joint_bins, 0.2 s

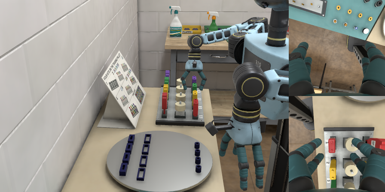R joints 84 137 -97 135 104 -75 10, 207 -415 173, 9 30 -95, 96 -27 1, 60, tips 19 -38 131, 19 38 131, -19 38 131, -19 -38 131. L joints 24 109 -11 110 -68 97 -75, 357 443 338, 0 0 -100, 0 -100 0, 112, tips 19 66 131, 19 -66 131, -19 -66 131, -19 66 131. Torso joints 793. Base. Camera 688 1088 843, -14 -90 -42, -99 16 -2

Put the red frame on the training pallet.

121 81 148 128 114 124 181 139 128 128 128 128 128 128 128 128 128 128 128 128 129 128 127 128 128 128 128 255 128 128 128 128 128 128 128 128 128 128 128 128 128 128 128 128
